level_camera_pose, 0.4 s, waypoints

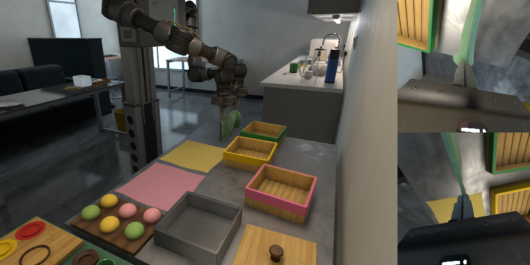R 117 414 1201, 0 100 0, 89 0 -45, 2. L 209 414 1384, 0 100 0, -89 0 45, 2. Base. Camera 548, 0 38 93, 100 1 0
R529603550500600500589500455002 L552603596500600500411500545002 B500500500

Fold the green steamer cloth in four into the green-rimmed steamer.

R529603550500600500589500454000 L552603596500600501410500545004
